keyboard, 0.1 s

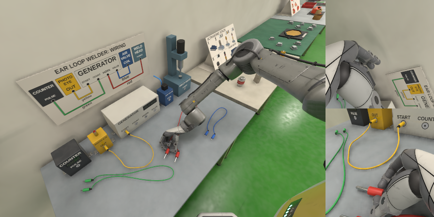R -24 699 375, -22 74 -63, -93 4 37, 5, tips 17 36 122, 18 66 124, 7 47 79, -11 43 70. L -373 229 35, 11 14 98, 90 -44 -4, 104, tips 9 10 133, 25 -112 135, 6 -113 135, -11 -113 131. Base. Camera 704, -5 71 70, 100 7 0

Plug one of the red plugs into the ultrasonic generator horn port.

R> x5 thumb 1 5 -3 index 1 -6 -3 middle 0 -1 -2 ring 0 -1 -2
